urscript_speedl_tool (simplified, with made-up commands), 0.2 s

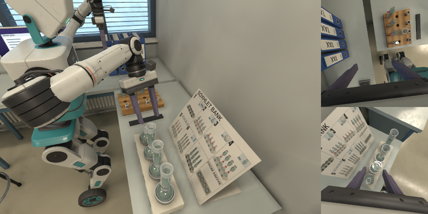R -38 403 429, 23 93 -28, -79 0 -61, 62. L -368 320 1041, 0 100 0, 32 0 -95, 128. Base. Camera 672, 1 63 77, 100 -2 0

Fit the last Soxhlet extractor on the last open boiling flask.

right: speedl(in_tool([-0.173, -0.076, -0.057, 0.31, 0.01, -0.92]), a=5)
right: rq_move(131)
left: speedl(in_tool([0.000, 0.000, 0.000, 0.00, 0.00, 0.00]), a=5)
left: rq_move(0)
set_base([0.000, 0.000, 0.00])
